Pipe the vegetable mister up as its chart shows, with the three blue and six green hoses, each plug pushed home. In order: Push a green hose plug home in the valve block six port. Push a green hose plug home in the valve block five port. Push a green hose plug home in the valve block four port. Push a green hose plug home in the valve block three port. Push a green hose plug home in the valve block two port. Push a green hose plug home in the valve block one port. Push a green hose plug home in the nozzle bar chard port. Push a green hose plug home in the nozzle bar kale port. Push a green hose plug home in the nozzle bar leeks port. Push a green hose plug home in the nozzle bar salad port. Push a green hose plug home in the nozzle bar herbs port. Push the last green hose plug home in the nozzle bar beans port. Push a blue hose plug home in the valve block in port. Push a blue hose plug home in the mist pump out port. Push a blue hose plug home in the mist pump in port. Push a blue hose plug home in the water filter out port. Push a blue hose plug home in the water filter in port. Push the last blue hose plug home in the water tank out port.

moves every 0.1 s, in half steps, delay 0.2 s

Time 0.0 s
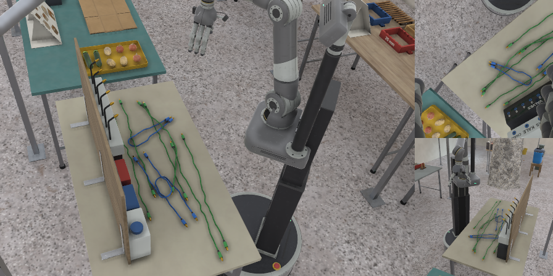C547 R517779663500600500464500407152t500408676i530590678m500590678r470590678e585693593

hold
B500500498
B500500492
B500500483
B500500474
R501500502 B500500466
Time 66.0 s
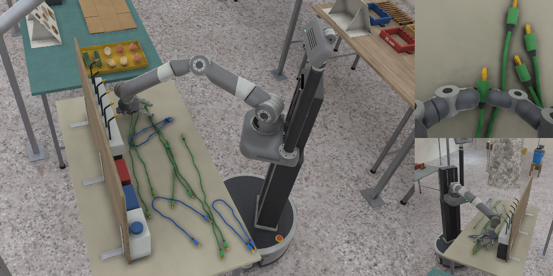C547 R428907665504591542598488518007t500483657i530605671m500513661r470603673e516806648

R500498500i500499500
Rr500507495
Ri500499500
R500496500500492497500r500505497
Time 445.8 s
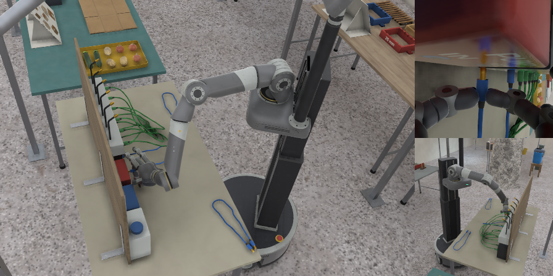C547 R443900558436552557480417552007t500482658i530594676m500512661r470594676e508790579

R496498495
R496496495
R498496494t500512493m500481488
R497496492t500514492m500478486
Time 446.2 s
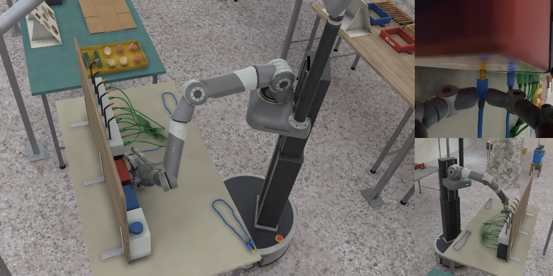C547 R441900557436552557480417552007t500482658i530595677m500512661r470594677e508790579

R494496495t500515490m500476483
R491498494t500517489m500473480
R488498494t500519488m500470478
R488498494t500520487m500469476
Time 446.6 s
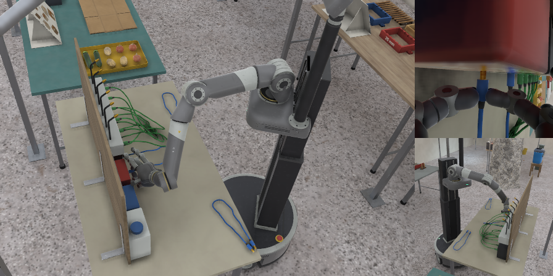C547 R441900557437552557479417552007t500482658i530595677m500512661r470594677e509790578

hold
hold
R496498498t500510494m500483490
R499498498t500499500m500499500
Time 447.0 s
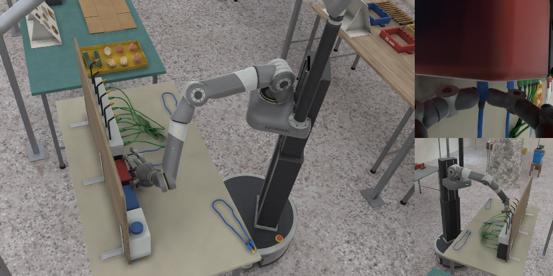C547 R440900556437552557479417552007t500482658i530595677m500512661r470594677e509791578

Rt500498500m500501500
R500498500498498501500t500497500m500503500
R500500503498492507500t500496500m500504500
R499502506496484511500t500495500i500509496m500508499r500509496e493492518
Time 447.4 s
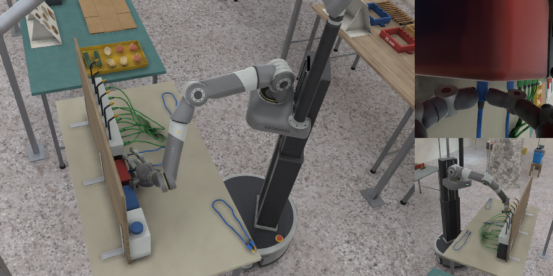C547 R440900556436552557479417552008t500481658i530595677m500513662r470594677e509791578

R499504506495478514500t500497500i500517491m500506499r500517491
R499504506495478514500t500501500i500521487r500517490
R500504507495478514500t500501500i500517488m500501499r500516489
R499502506494480512500i500513490r500514489
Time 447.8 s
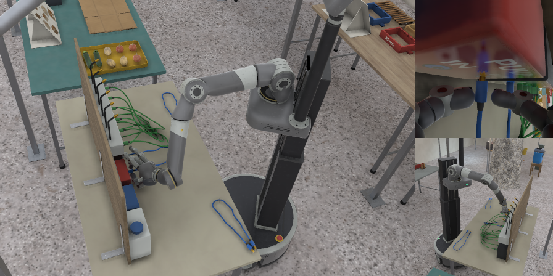C547 R440900557425547547480417552019t500477658i530607671m500520661r470606671e508789581

R500502503496488508500i500509493r500511491
Rr500507494
R500500500i500503497r500504497
Rt500504500i500503497m500496500
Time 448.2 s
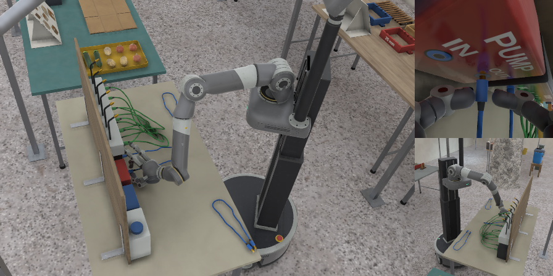C547 R439901557417543536480417552019t500478658i530622660m500520660r470622659e507787583

Rt500505500m500495500
Rt500500501m500495500
Rt500498500m500495500
Rt500499500m500499500
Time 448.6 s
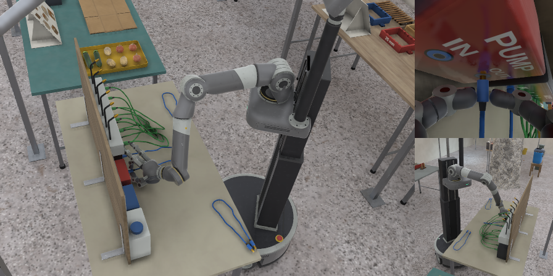C547 R439901557417543536480417552013t500480658i530621660m500516660r470625657e507787583

Rt500508496i500501499m500489494r500496503
Rt500516491i500498502m500480486r500493506
Rt500520488i500494505m500473480r500493506
Rt500518489i500492506m500474482r500492506
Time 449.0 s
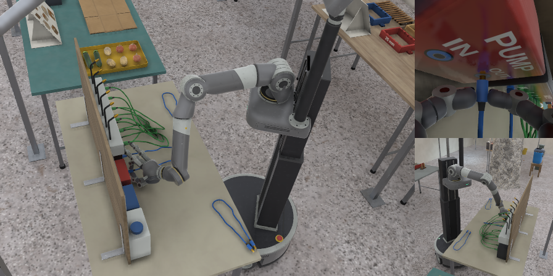C547 R439901557417543536480417552009t500480657i530621661m500513659r470622659e507787583

Rt500518490i500492506m500473482r500492506
Ri500494505r500492506
Ri500494504r500492505
R500498500t500518489i500496503m500472481r500492505
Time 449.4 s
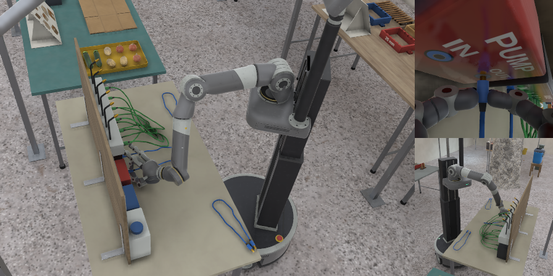C547 R439901557417543536480417552008t500482657i530612667m500513659r470613666e507787583

R496498498i500498501r500492505
R492498496r500492504
R491498494
R487496493
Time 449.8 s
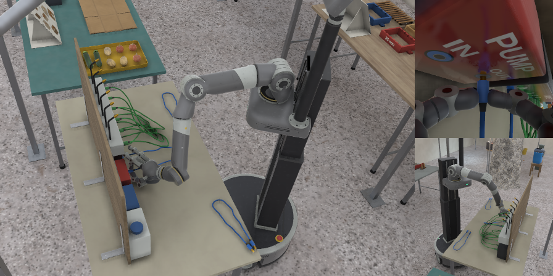C547 R439901557417543537480417552008t500482657i530605672m500513659r470604672e507787583

R484496492r500495502
R480496490
R477496490
R476496488
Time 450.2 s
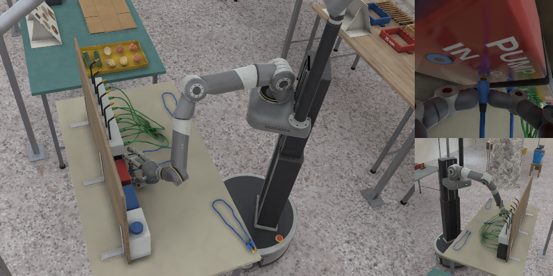C547 R438901557418543537480417552008t500483656i530603673m500514659r470597675e507788583

hold
hold
R495496496
R503496500
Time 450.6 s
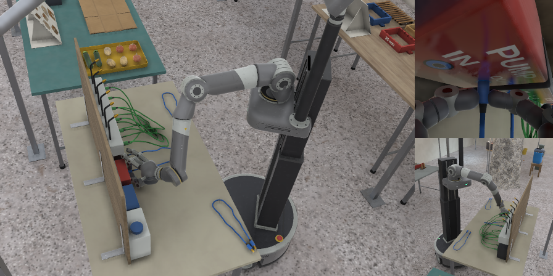C547 R437901556418543537480417552008t500483656i530603674m500514659r470595676e507788582

R506496501
hold
hold
R503498500t500514492i500504498m500478486
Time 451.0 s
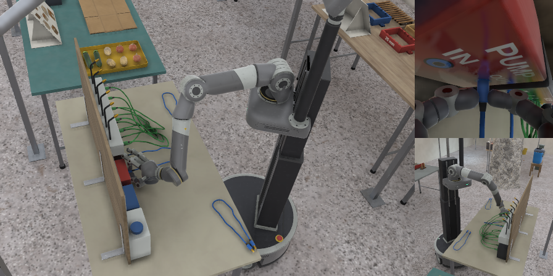C547 R438901556417543536480417552007t500482657i530603674m500513659r470595676e507787583

Rt500505498i500501499m500491496
Rt500499500i500499500m500500501
R500498500t500498500i500499501m500502500
Rt500497499i500496502m500503499
Rt500496499m500504499
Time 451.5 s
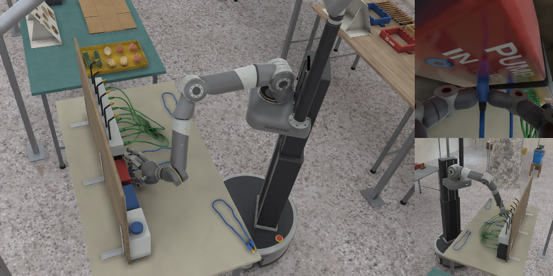C547 R438901556417543536480417552010t500481658i530603673m500514660r470595676e507787582

Rt500493500i500511493m500509500r500514493
Ri500516490m500507500r500520489
Rt500497501i500518487r500522486
Ri500512491m500501500r500516489
